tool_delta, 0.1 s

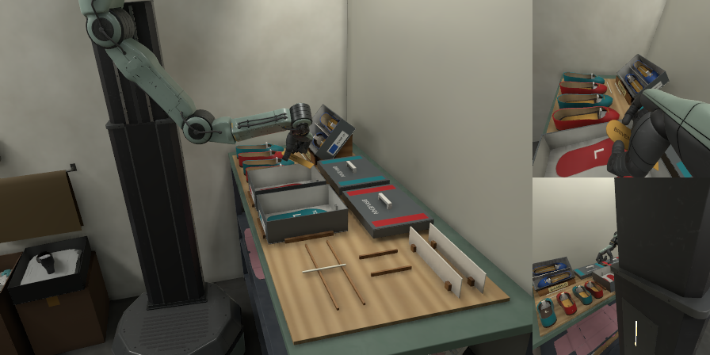R 47 603 1503, -33 93 18, 44 -1 90, 21, tips 22 28 129, 23 83 131, 8 53 82, -14 50 73. Base. Camera 767, -3 41 91, 100 7 0

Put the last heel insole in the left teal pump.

R499499500500500500497t500501499i501497499m500500500r500500500 B476500494
